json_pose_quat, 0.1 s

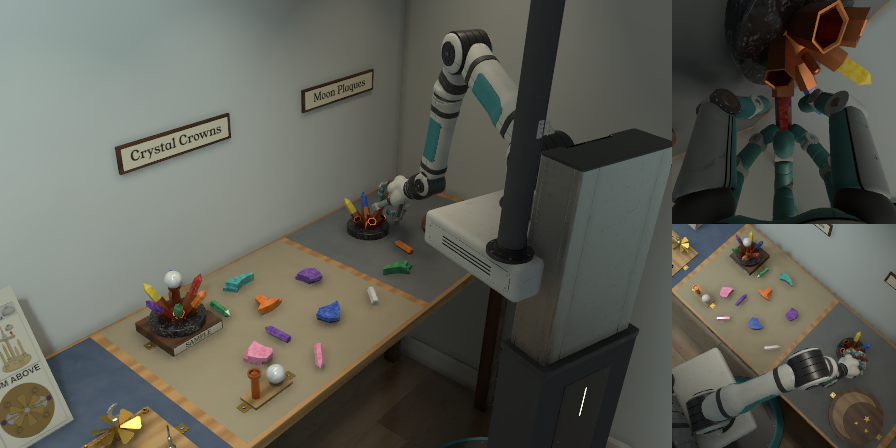R 701 -68 893, 83 -1 -55, 55 -5 83, 33, tips 0 -41 147, 38 -12 147, 9 9 145, 12 -17 103, -12 -6 145. Camera -797 1010 1776, 76 -45 -47, -51 -86 1
{"arm": {"position": [0.701, -0.068, 0.893], "rotation": [0.331, 0.640, 0.605, 0.339], "gripper": 0.033, "thumb": [0.000, -0.041, 0.147], "index": [0.038, -0.012, 0.147], "middle": [0.009, 0.009, 0.145], "ring": [0.012, -0.017, 0.103], "little": [-0.012, -0.006, 0.145]}}

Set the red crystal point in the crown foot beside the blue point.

{"arm": {"position": [0.701, -0.064, 0.889], "gripper": 0.019, "index": [0.039, -0.013, 0.147], "middle": [0.000, 0.001, 0.139], "ring": [0.012, -0.017, 0.104], "little": [-0.001, 0.000, 0.138]}}
